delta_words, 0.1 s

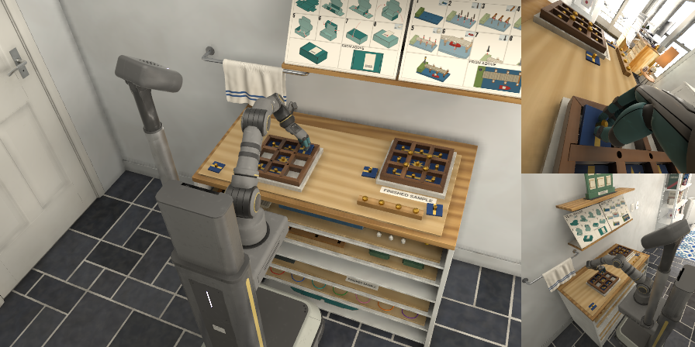R 43 1273 1495, 17 98 4, 60 -7 -80, 7, tips 13 28 104, 17 49 105, 3 47 105. Base. Camera 1341, -7 68 73, 99 11 0

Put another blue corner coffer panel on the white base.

R right 3 down 9 away 1 tipnear 2 tipleft 5 close 7t499503499i500497499m500499499 B500500500
